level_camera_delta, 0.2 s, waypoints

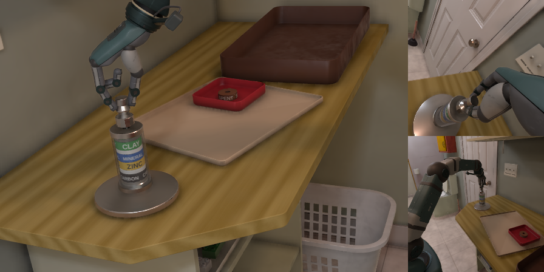R -181 376 986, 0 100 0, -99 0 -13, 7, tips 11 30 124, 19 59 126, 7 44 69. Base. Camera 565, -4 42 91, 100 10 0

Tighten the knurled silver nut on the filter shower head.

R500499500500500500493t505499500i497501500m500500500 B500500500
